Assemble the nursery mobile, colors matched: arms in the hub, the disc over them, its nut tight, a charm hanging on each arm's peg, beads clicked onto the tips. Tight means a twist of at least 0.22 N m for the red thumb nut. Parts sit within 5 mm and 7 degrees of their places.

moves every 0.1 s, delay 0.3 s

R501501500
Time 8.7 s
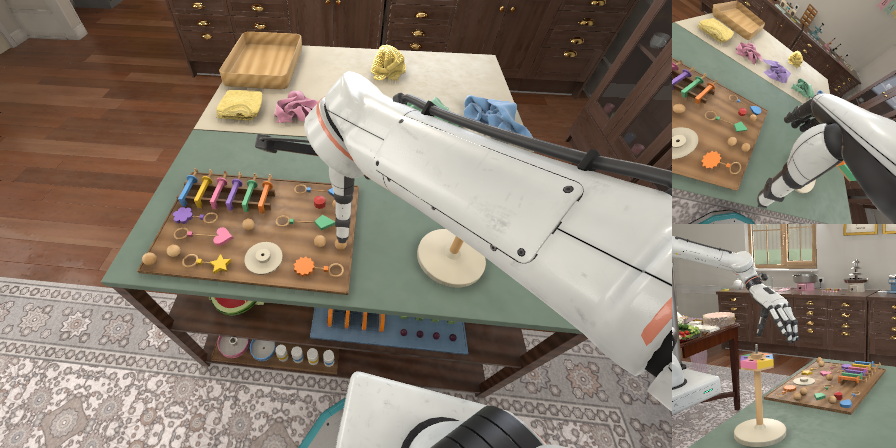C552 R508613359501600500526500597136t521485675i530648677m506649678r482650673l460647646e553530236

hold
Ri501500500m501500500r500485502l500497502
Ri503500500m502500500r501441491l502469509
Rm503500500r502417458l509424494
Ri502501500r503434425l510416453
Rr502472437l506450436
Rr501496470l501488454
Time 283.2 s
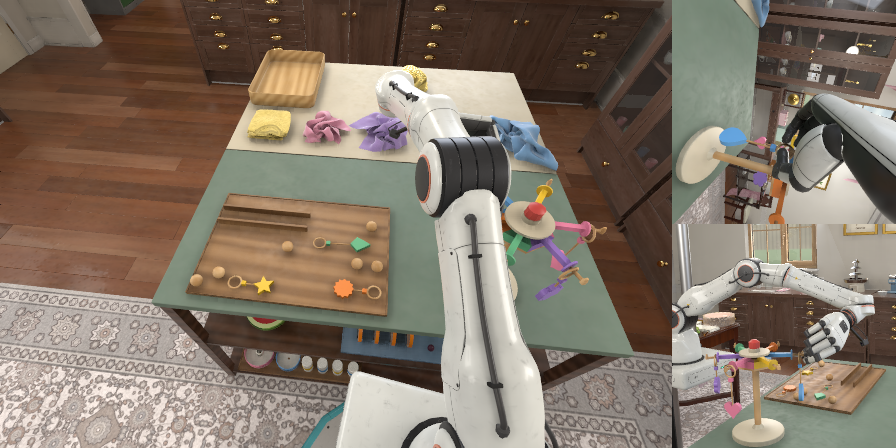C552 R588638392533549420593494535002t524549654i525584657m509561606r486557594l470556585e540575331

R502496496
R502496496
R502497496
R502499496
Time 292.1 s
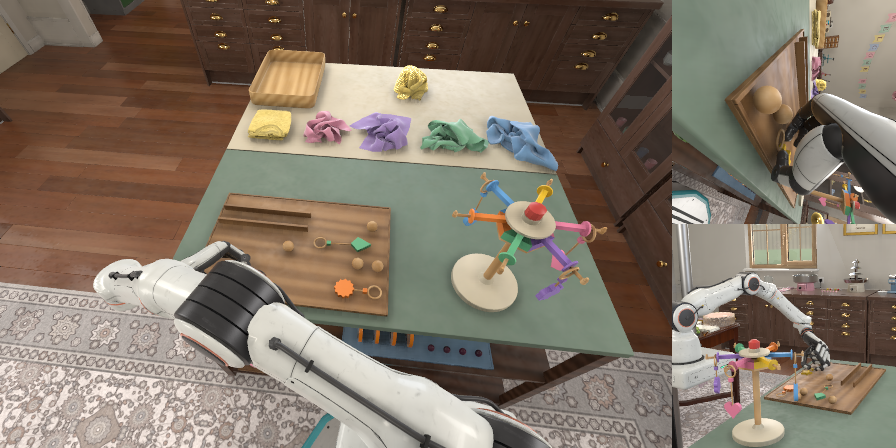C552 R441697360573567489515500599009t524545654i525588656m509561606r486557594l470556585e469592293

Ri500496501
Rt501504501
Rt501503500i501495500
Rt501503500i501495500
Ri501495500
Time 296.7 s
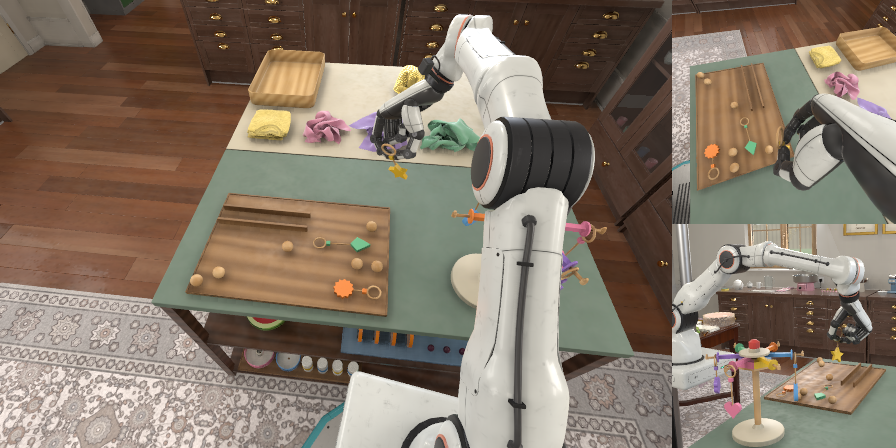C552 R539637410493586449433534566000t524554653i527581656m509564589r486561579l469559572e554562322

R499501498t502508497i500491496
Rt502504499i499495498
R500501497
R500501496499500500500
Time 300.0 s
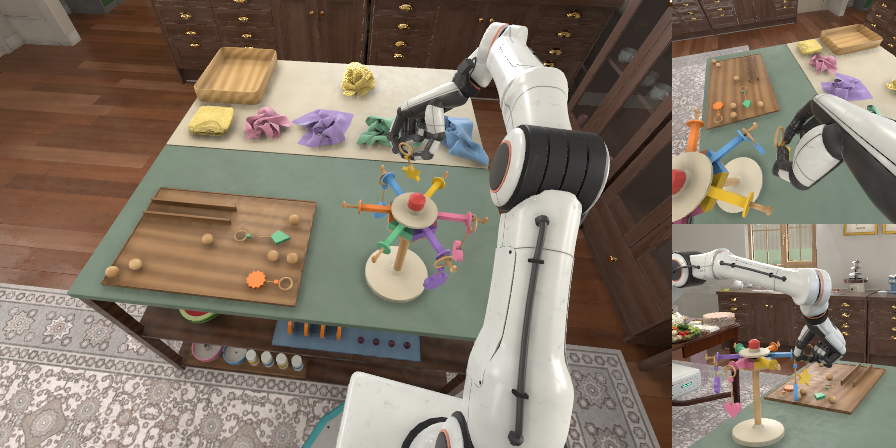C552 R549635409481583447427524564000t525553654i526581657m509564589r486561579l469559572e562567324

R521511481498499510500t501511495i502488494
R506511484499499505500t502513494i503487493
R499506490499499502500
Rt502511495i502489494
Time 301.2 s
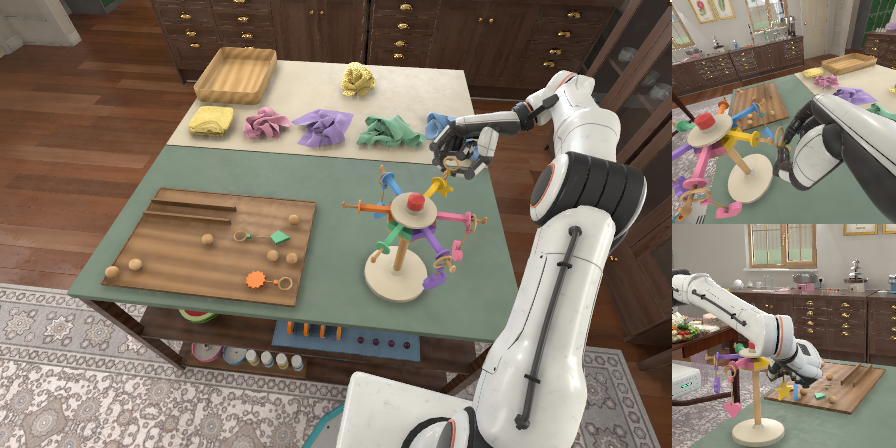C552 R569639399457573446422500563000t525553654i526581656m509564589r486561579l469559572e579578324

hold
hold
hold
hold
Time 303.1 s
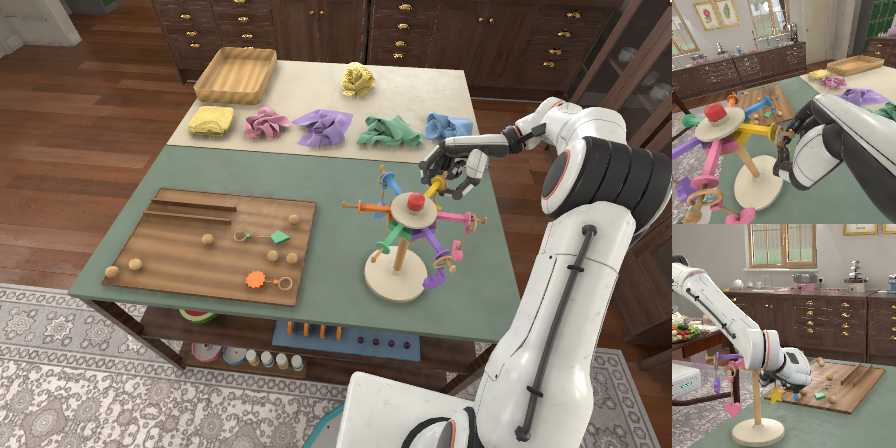C552 R561646389454571447422496562000t525553654i526581656m509564589r486561579l469559572e576568319

Rt501498500i500502500
Rt501497500i500503500
R500501499t500494500i499506499m500499506r500498505l501498505
Rm500499508l500498505
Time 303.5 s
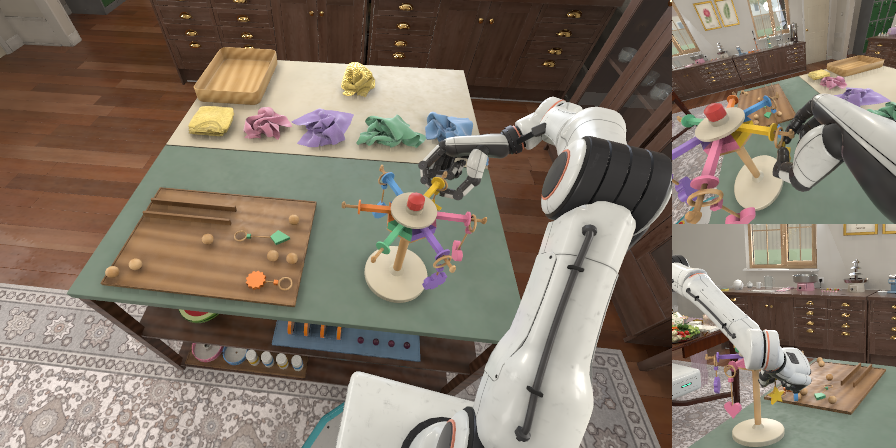C552 R561646389454571447422496562001t524551654i526583657m509564589r486561579l469559572e576568319

Rm500499508r500497509l501498508
Rt500498500m499500508r500499506
Rm499499508r500500505l500500504
Rm500500503r500500503l500500502
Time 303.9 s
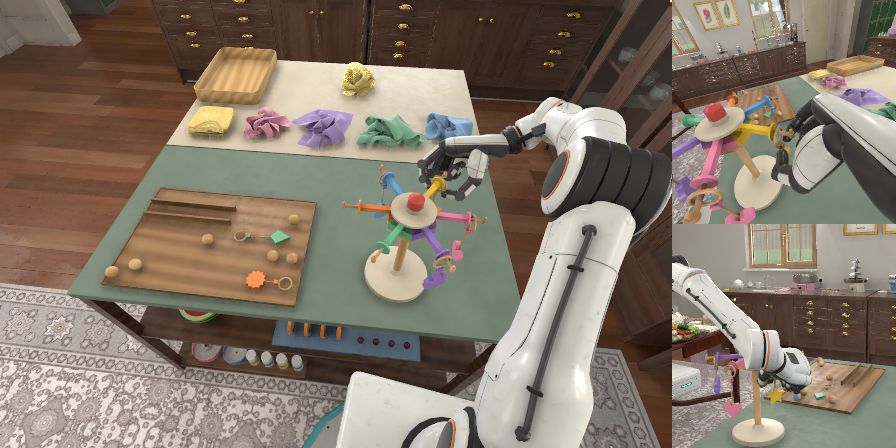C552 R561646389454571447422496562007t525547654i525588656m509563593r486560582l469558575e576568319

R502496502m500500503r500500503l500500502
R506489507
R511483512r500499502l501499502
R515479515
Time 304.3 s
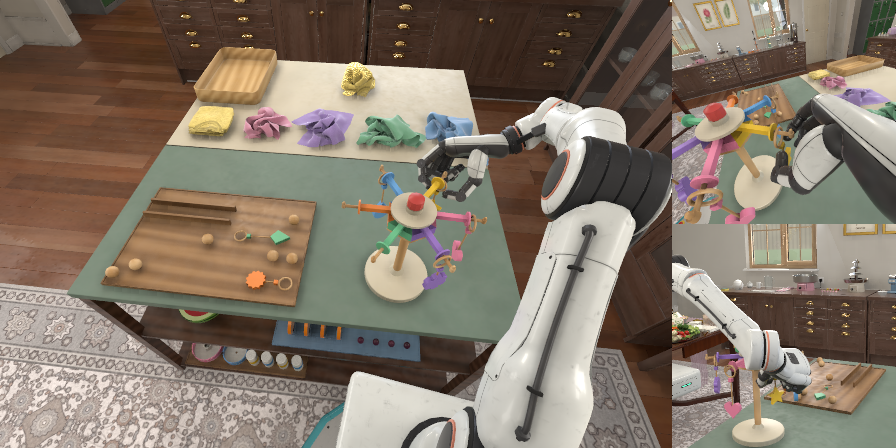C552 R561646389454571447422496562011t524544654i525590656m509561603r486558591l469557582e576568319

R514479515
R511482512
R507489507
R503495503
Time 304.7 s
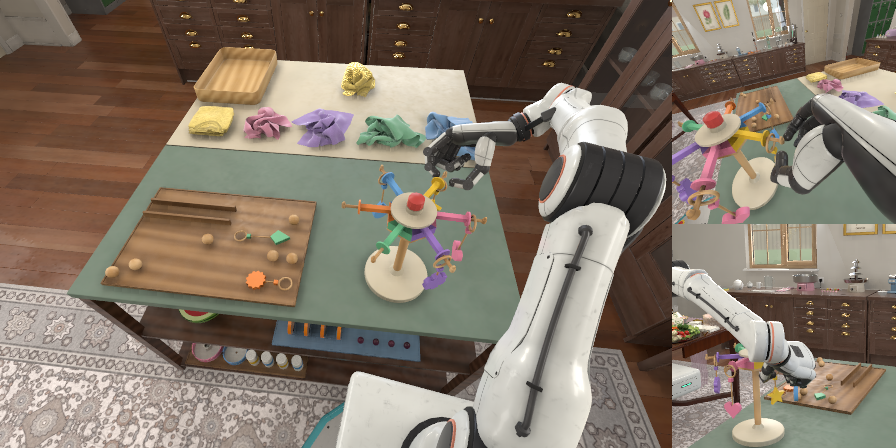C552 R566640395454571447422496562011t524544654i525590656m509561605r486557593l470556584e578573321

hold
hold
R500501498
hold
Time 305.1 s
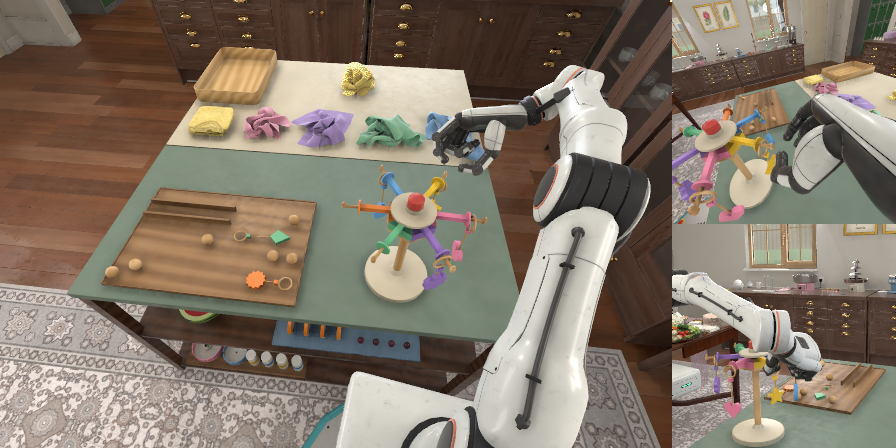C552 R569634399454571447422496563011t524544654i525590656m509561605r486557594l470555584e580578324

hold
hold
R500501499
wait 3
R495489503500501497500t500501500
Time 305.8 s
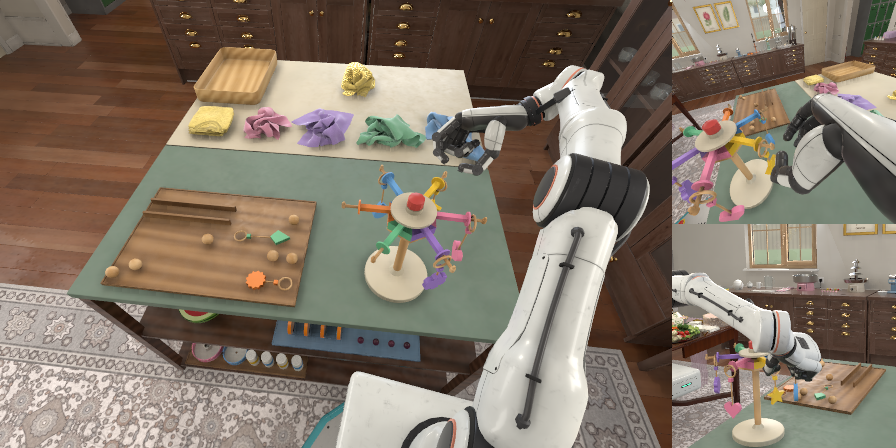C552 R569634399454571447422496563011t524544654i525590656m509561605r486557594l470555584e580578324

R488478508499502493500t500503499i500497499m500500498r500500498l500500498
R473476506499503489500t500501500i500499500m500500501r499500500l501500500
R460484501499504486500t500502499i500498499m500500499r500500499l500500499
R449487497499505482500t500499501i500500501m500501502r500500501l500500501
R441492496500507479500
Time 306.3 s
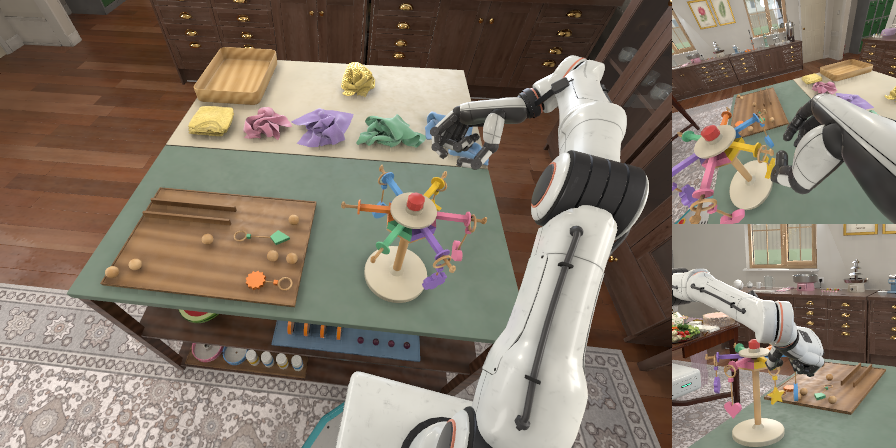C552 R568631400455572447423498563010t524544654i525590656m509561605r486557594l470555584e578576324

R436498495501509478500r500500501
R434504495502510478500
R437511496504510478500
R438517497505510479500
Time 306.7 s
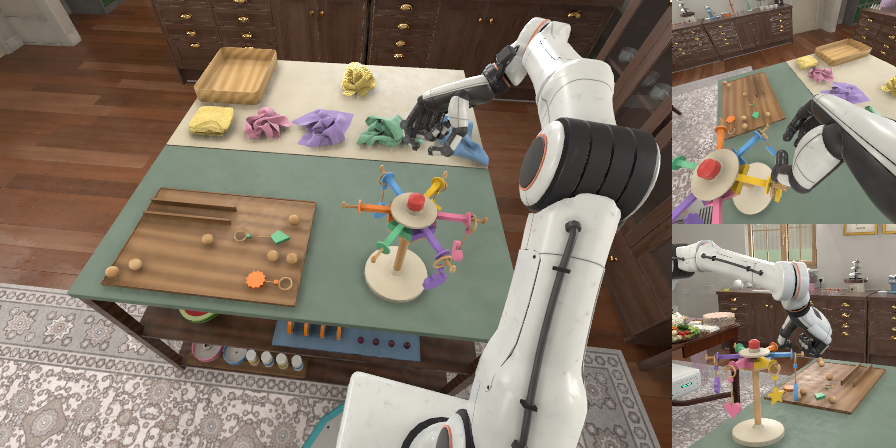C552 R551624401469579447429518568009t524545654i525589656m509562604r486557593l469555584e562558316

R440522497507510481500
R443526496508511483500
R444529495510511486500
R445531494511510488500
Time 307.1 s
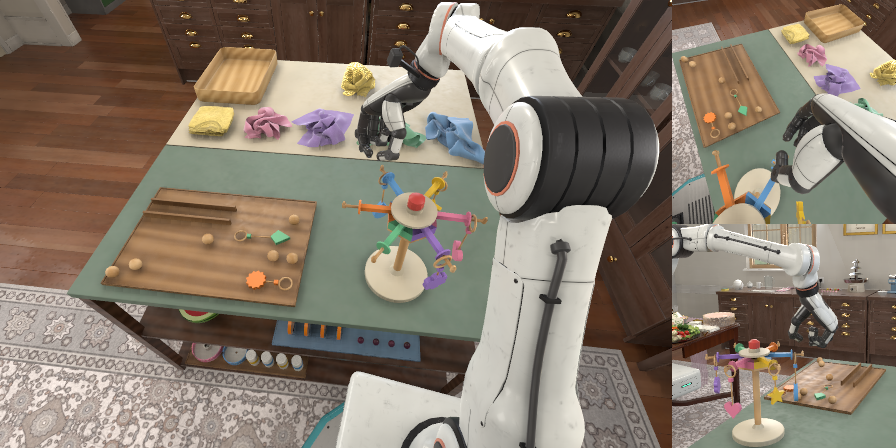C552 R524628401490587451449538577010t524545655i525589657m509562605r486557594l469555584e545545305

R446531492512510490500
R446533490513510493500
R448532488513509495500
R448532487512509496500
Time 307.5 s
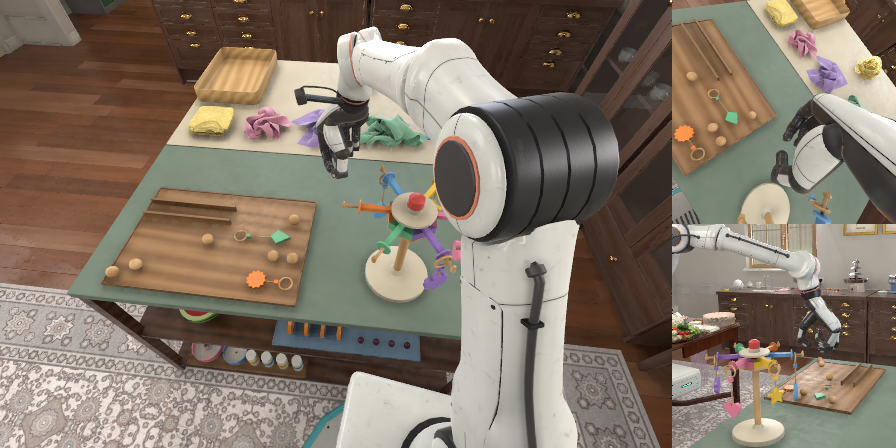C552 R498641401506592462474538589010t524545655i525589657m509562605r486557594l469555584e532542299

R448532487512508497500
R448533486512507499500
R449534485511507500500
R450535485510507500500
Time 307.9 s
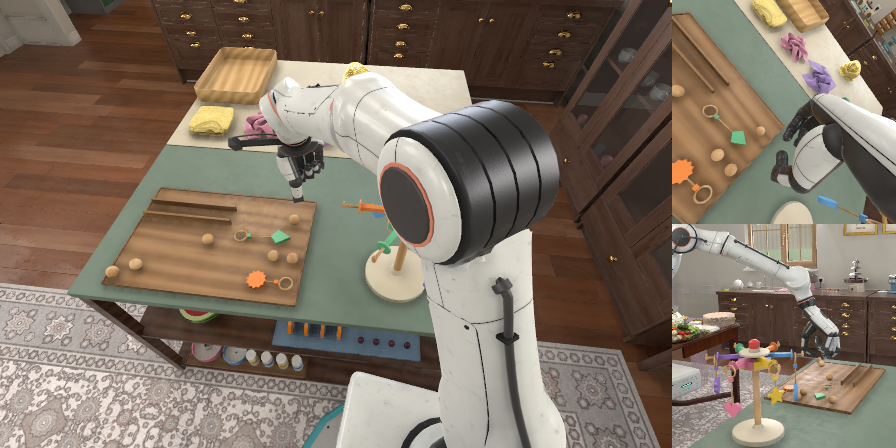C552 R474654398510597477490524597010t524545655i525589657m509562605r486557594l469555584e521543296

R455535488509506500500
R466533492507505501500
R477529496505503502500
R486523499503502501500
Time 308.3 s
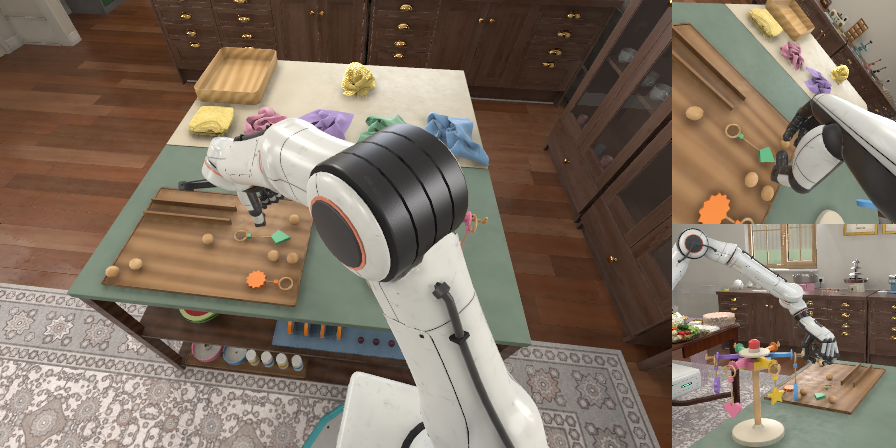C552 R451668393510599492501508600010t524545655i525589657m509562605r486557594l469555584e507549297

R494516500502501501500
R499507500
R501502500
hold
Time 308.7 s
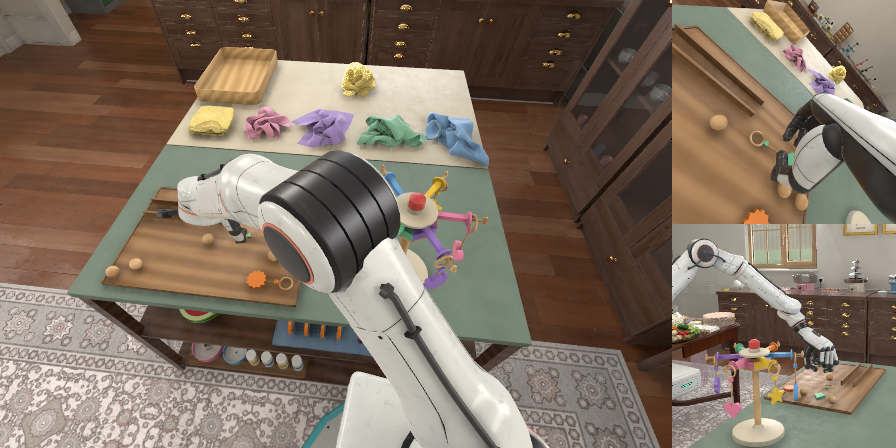C552 R440680392509600499507501600010t524545655i525589657m509562605r486557594l469555584e497557299

R501501499
hold
hold
hold
hold
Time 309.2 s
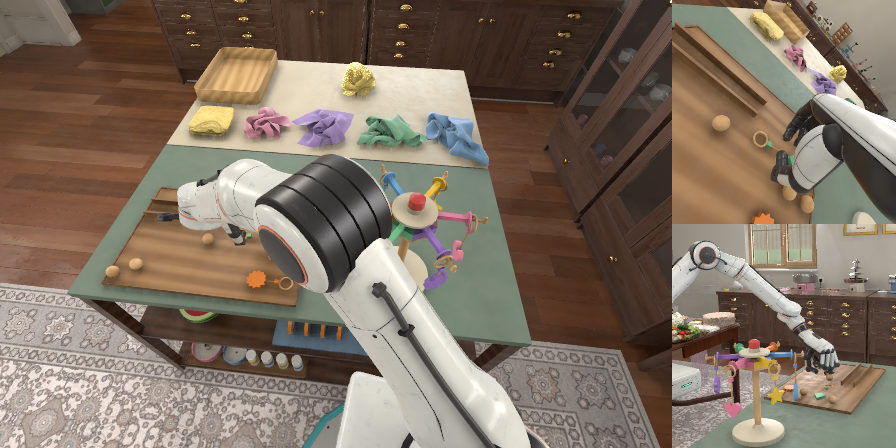C552 R439682392508600500507500600010t524545655i525589657m509562605r486557594l469555584e497558299

hold
hold
R501500500
hold
hold
R501500499
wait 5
R500509505500499500500
R499518510
R499524512500499500500
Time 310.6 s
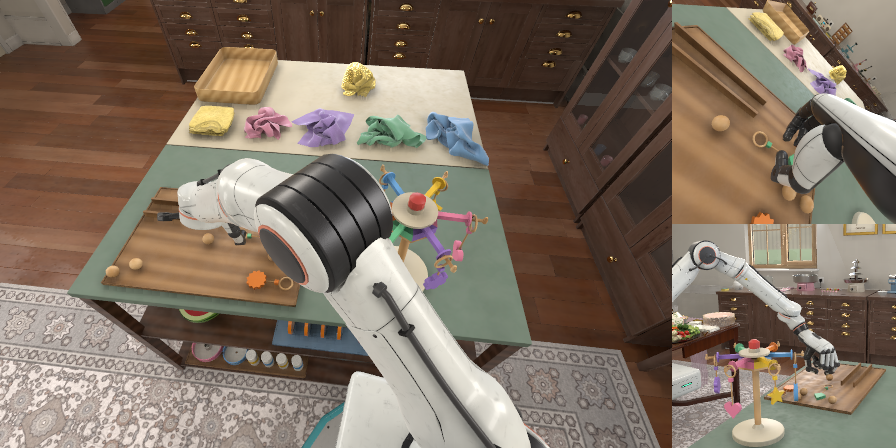C552 R439682392508600500507500600010t524545655i525589657m509562605r486557594l469555584e497558299

R499522511
R500522508501499500500
R500519504
R501516501
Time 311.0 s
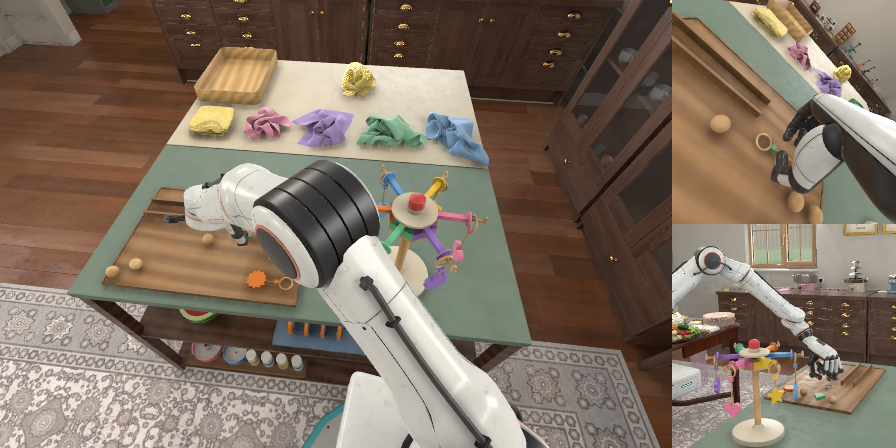C552 R438690397509600499505500600010t524545655i525589657m509562605r486557594l469555584e495563303

R502512500
R501507499
hold
hold
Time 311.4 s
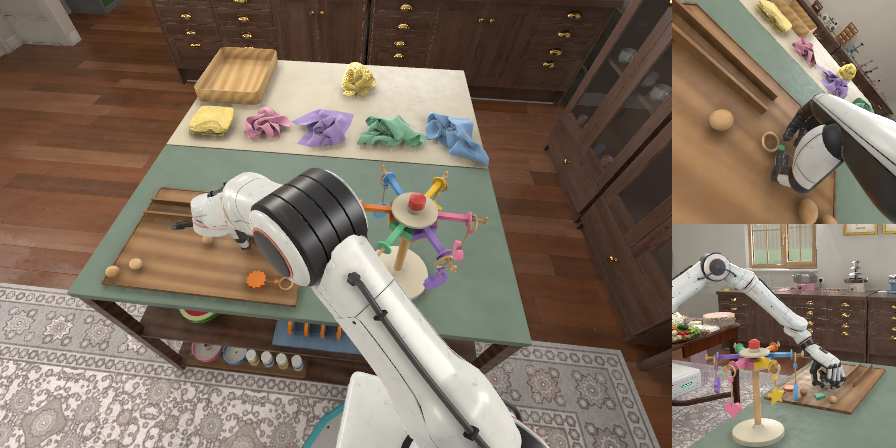C552 R439698398509600499505500600010t524545655i525589657m509562605r486557594l469555584e492568306

hold
Rt500505500i500495500
hold
Ri501495500
Rt500503500i501495500
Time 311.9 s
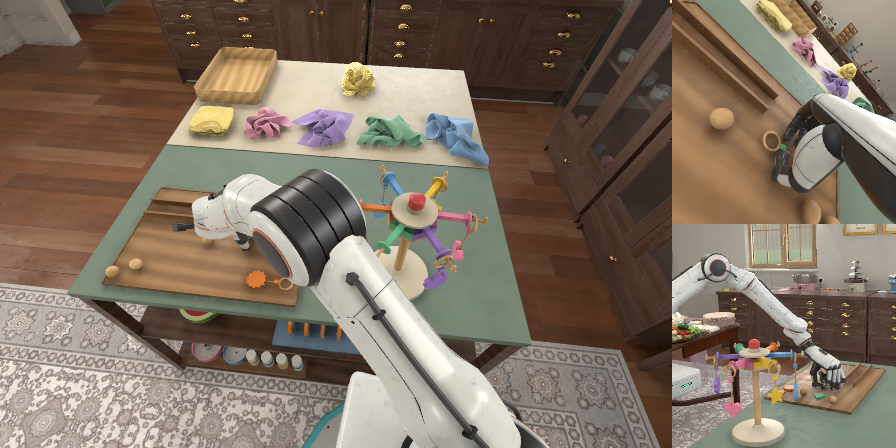C552 R438698399509600500505500600010t524545655i525589657m509562605r486557594l469555584e492569307

Ri500495500
R501501499t500503500i500496501
Rt500501498i500498499
Rt501507496i501494496m500500496r500501497l501501497
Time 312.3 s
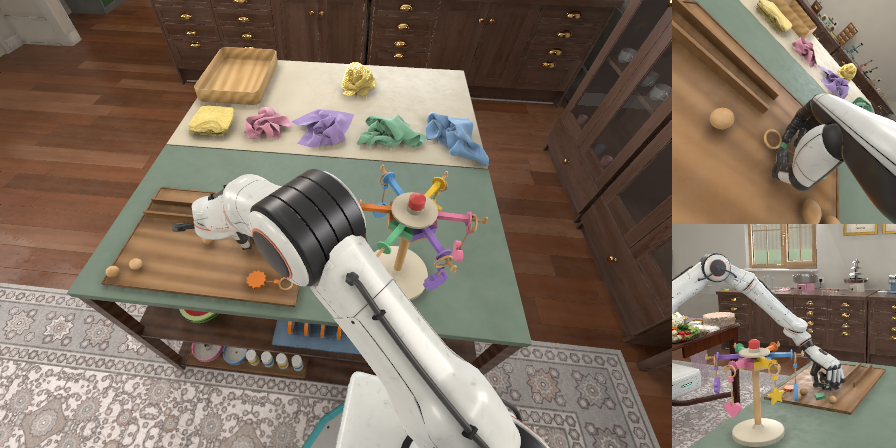C552 R438699399509600500505500600002t524550655i526583656m509562605r486557594l469555584e492569307

Rt502512493i503489493r500500496l501501496
Rt502513494i503488494m500500495r500500496
Ri502488494m500500495r500500496l501501496
Rm500500496r500500496
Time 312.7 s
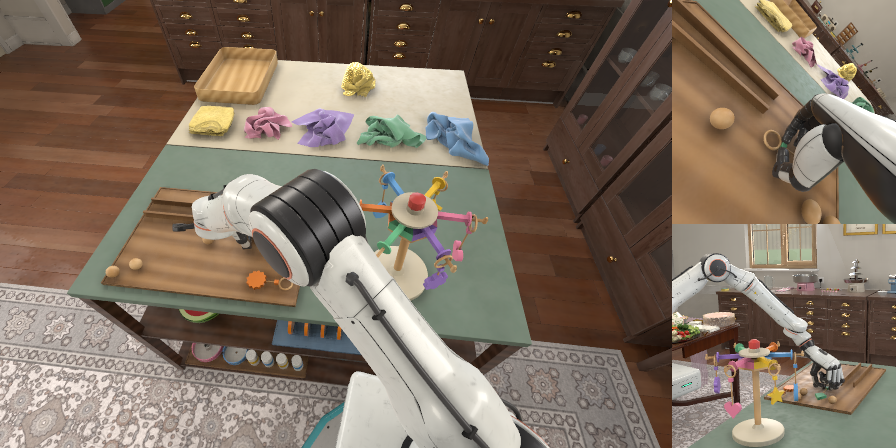C552 R438699399509600500505500600000t524551654i526581656m509562605r486557594l469555584e492569307

Rt502513495i501487494m500500496r500501496l501501497
Rm500500496r500501496l500501497
hold
R501496499m500500496r500501496l500501497
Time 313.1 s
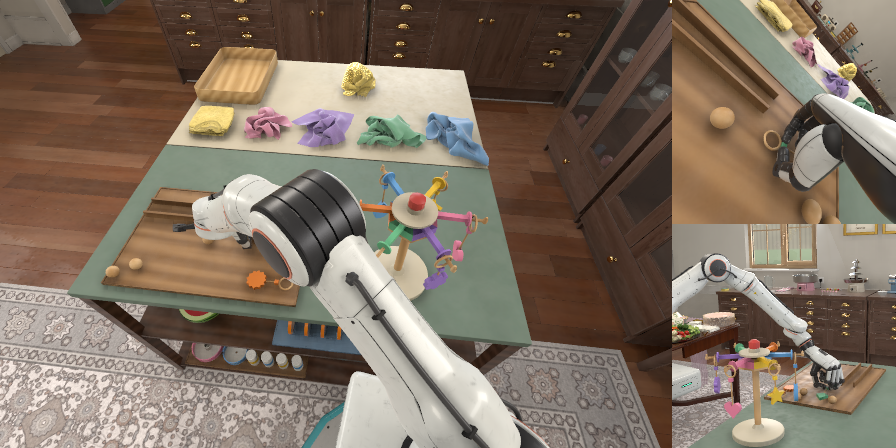C552 R439699398509600500505500600000t524552653i527580655m509562597r486557587l470557578e492569307

R501488499
R501475498499499500500t502513494m500501497r499501497l500501498
R502462497498497499500
R506461493496491497500m500501498r499502498
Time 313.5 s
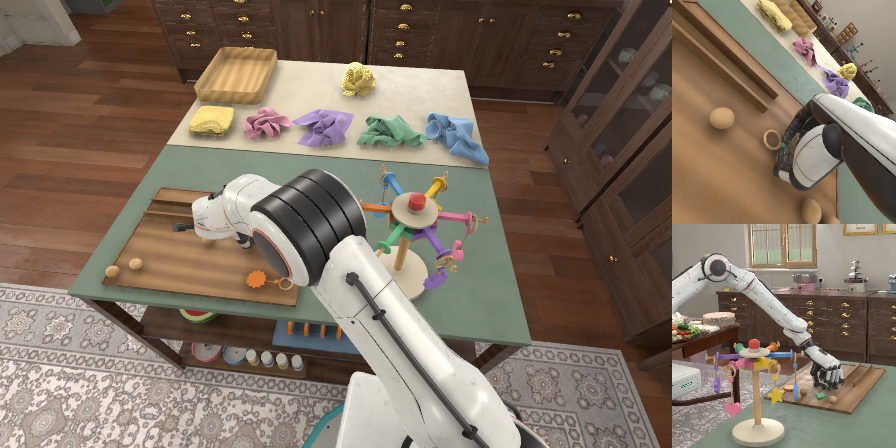C552 R439698398509600500505500600000t524552654i526580656m509562593r486558583l470558575e492569307

R510471486492484495500
R513483483489479494500
R514490482488477493500
R514494482488476492500
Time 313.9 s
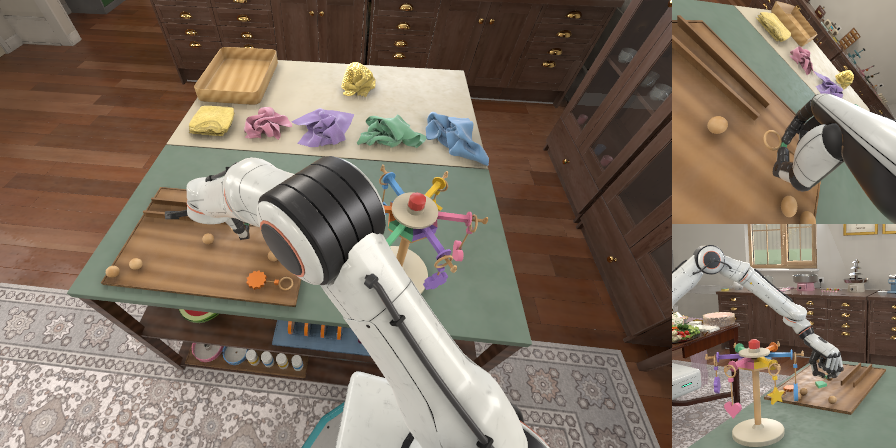C552 R440684397511599498498502600000t524552654i526580656m509563590r486559580l469559573e497561303

R515496481487476492500
R515497481487475491500
R517499480487473490500
R519500478487471490500
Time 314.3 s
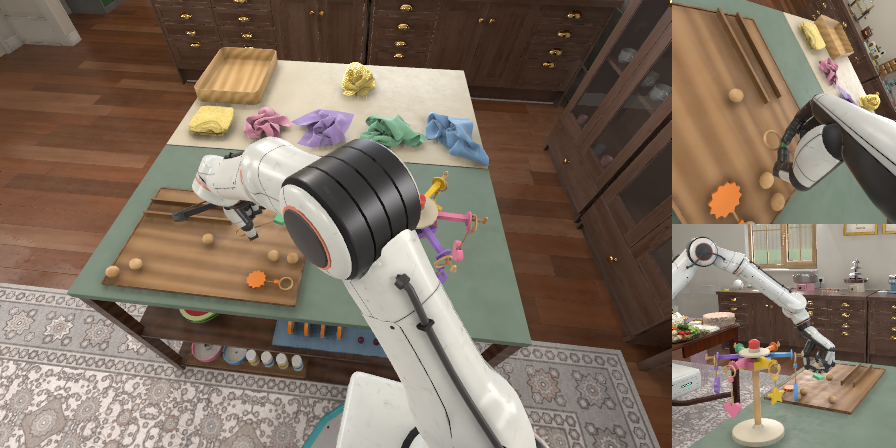C552 R446679389524596488467520592000t524552654i526580656m509564589r485560579l469560573e503555301

R521499477487469489500
R522499476487468488500
R523499476486468488500
R524497477486467488500
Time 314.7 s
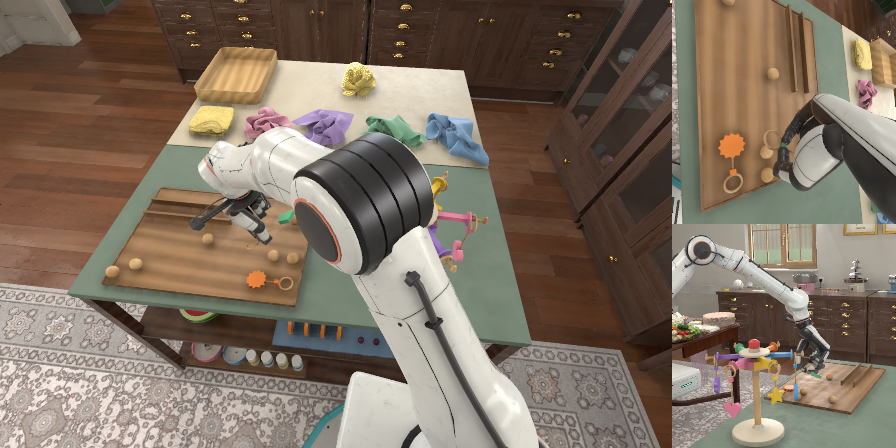C552 R454677380544588485439542568000t524552654i526580656m509564589r485560579l469560573e505553301

R526495477485467488500
R526493477484468488500
R527491477483468488500
R527488477482469488500
